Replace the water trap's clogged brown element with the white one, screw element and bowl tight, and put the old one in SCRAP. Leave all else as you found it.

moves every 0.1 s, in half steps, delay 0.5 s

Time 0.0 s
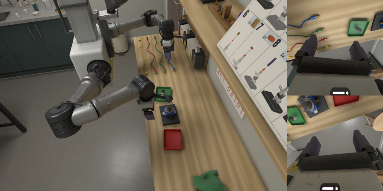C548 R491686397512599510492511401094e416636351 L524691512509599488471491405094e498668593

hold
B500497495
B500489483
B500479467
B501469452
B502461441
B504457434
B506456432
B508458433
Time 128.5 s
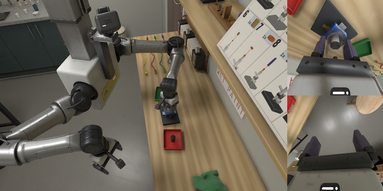C548 R450686335515599505453511412094e362637323 L516724429500600500432500573052e533676509

L500500500500398500500
L500500500500398500500
L500500500500398500500
L500500500500424500500
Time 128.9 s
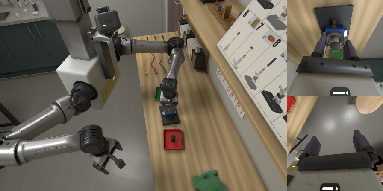C548 R450686335515599505453511412094e362636323 L516724429500600500400500504052e533676509

L500500500500466500500
hold
L500500500500500500460
L500500500500502500460
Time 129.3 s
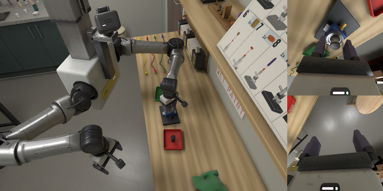C548 R450686335515599505453511412094e362636323 L516724429500600500432500427052e532679509

L500500500500502500460
hold
L500500500500500500460
L500500500500500500490
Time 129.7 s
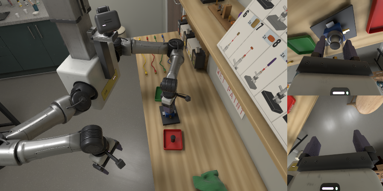C548 R450686335515599505453511412094e362636323 L516724429500600500452500412052e532679509

L500500500500500500490
L500500500500528500490
L500500500500570500500
L500500500500596500500
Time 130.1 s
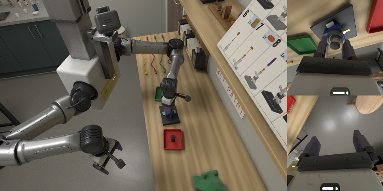C548 R450686335515599505453511412094e362636323 L516724429500600500452500412044e532679509

L500500500500604500500
L500500500500606500500
L500500500500606500500e501486498
L500500500500608500500
L500500500500608500500
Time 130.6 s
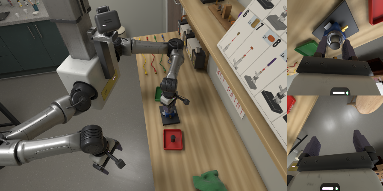C548 R450686335515599505453511412094e362636323 L516724429500600500425500434044e532679509

L500500500500606500500
L502500501500606500500
L502500501500606500500
L502500501500606500500
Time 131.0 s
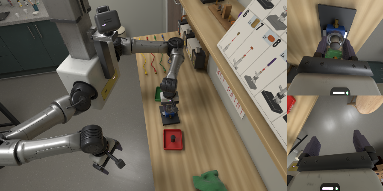C548 R450686335515599505453511412094e362636323 L516724429500600500400500507044e532677509

L502500501500606500500
L503500499500606500500
L503500499500606500500
L503500499500606500500
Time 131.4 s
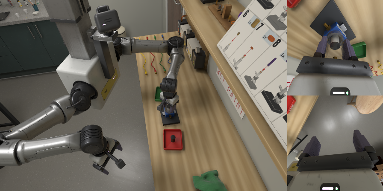C548 R450686335515599505453511412094e362636323 L516724429500600500443500582044e533675509

L503500499500600500500
L503500499500590500500e501490503
L501500498500576500500
L501500498500562500500
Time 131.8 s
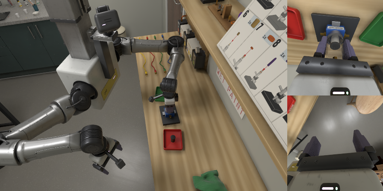C548 R450686336515599505453511412094e362636323 L516724429500600500509500600044e533674509

L501500498500550500500
L501500498500540500500
L501500498500532500500
L501500498500528500500
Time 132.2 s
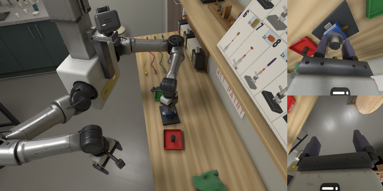C548 R450686336515599505453511412094e362636323 L516724429500600500572500569044e533673509

L500500500500520500500
hold
hold
L499500502500514500500
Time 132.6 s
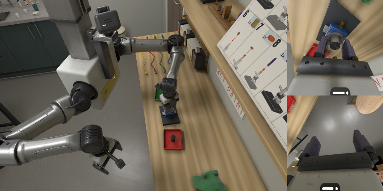C548 R450686335515599505453511412094e362636323 L516724429500600500591500542045e533673509

L499500502500526500500
L500500500500526500500
L500500500500520500500
hold
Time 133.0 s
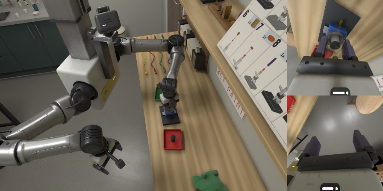C548 R450686335515599505453511412094e362636323 L516724429500600500594500533044e533673509

hold
L500500500500506500520
hold
hold
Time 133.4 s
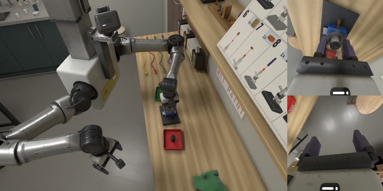C548 R450686335515599505453511412094e362636323 L516724429500600500598500519044e533672509

hold
hold
hold
hold
hold
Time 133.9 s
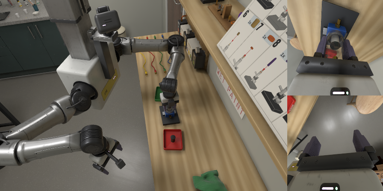C548 R450686335515599505453511412094e362636323 L516724429500600500598500518044e533672509

L500496500500500500530
L500478500
L500458500
L499442502
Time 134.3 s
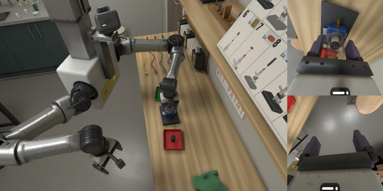C548 R450686335515599505453511412094e362636323 L516724429500600500599500516064e533672509

L499434504
L495434507
L490436509
L486440514493500491500
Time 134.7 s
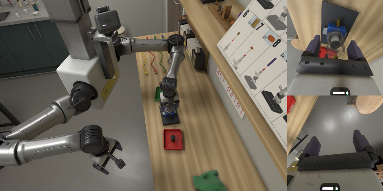C548 R450686335515599505453511412094e362636323 L516722429500600500599500516082e533671509

L483442517483500483500e496458535
L479448524478500479500
L475458527478500479500
L477470524479500482500
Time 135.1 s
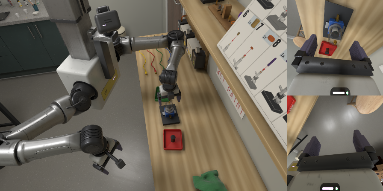C548 R450686335515599505453511412094e362636323 L515707430500600500599500516094e533662510

L481478517482500485500
L491490507491500490500
L497498501497500497500
hold
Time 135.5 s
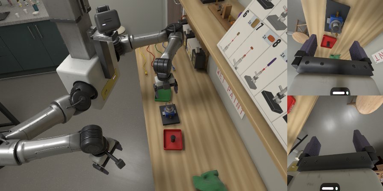C548 R450686335515599505453511412094e362636323 L511695434513598487598490516094e532655519

hold
hold
hold
hold
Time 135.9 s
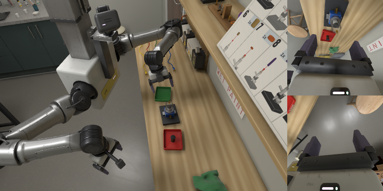C548 R450686336515599505453511412094e362636323 L508691437522595477597482518094e531653523

hold
hold
hold
hold
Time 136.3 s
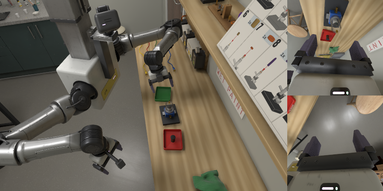C548 R450686335515599505453511412094e362636323 L508691437522595477597482518094e531653523

hold
hold
hold
hold
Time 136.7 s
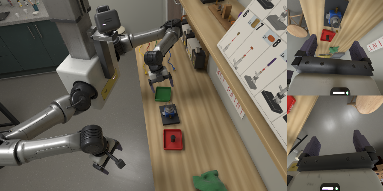C548 R450686335515599505453511412094e362636323 L508692437522595477597482518094e531653523

done
